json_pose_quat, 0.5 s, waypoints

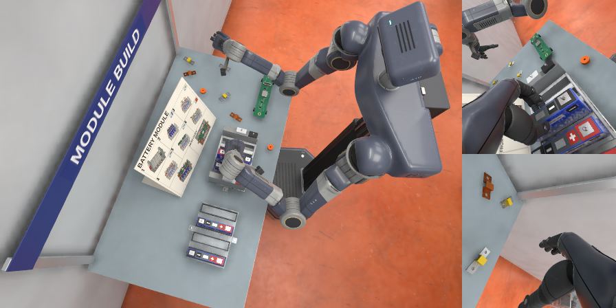R 506 -444 155, -30 -57 -77, 88 -47 0, 96, tips 15 -13 123, 21 106 124, 4 106 125, -13 107 122, -28 104 102. L 446 98 144, 9 -2 -100, 23 97 0, 21, tips 16 -29 124, 23 -65 125, 7 -65 126, -10 -42 56, -22 -41 51. Base. Camera 510 481 1244, -4 -33 -94, -100 -3 5
{"right": {"position": [0.506, -0.444, 0.155], "rotation": [0.176, 0.806, 0.484, -0.293], "gripper": 0.096, "thumb": [0.015, -0.013, 0.123], "index": [0.021, 0.106, 0.124], "middle": [0.004, 0.106, 0.125], "ring": [-0.013, 0.107, 0.122], "little": [-0.028, 0.104, 0.102]}, "left": {"position": [0.446, 0.098, 0.144], "rotation": [0.048, 0.118, 0.992, -0.004], "gripper": 0.021, "thumb": [0.016, -0.029, 0.124], "index": [0.023, -0.065, 0.125], "middle": [0.007, -0.065, 0.126], "ring": [-0.010, -0.042, 0.056], "little": [-0.022, -0.041, 0.051]}, "base": [0.000, 0.000, 0.000]}

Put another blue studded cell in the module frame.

{"right": {"position": [0.505, -0.443, 0.155], "rotation": [0.175, 0.806, 0.486, -0.290]}, "left": {"position": [0.444, 0.099, 0.138], "gripper": 0.006, "thumb": [0.018, -0.060, 0.112], "index": [0.021, -0.049, 0.120], "middle": [0.006, -0.048, 0.118], "ring": [-0.010, -0.041, 0.057], "little": [-0.021, -0.041, 0.052]}}
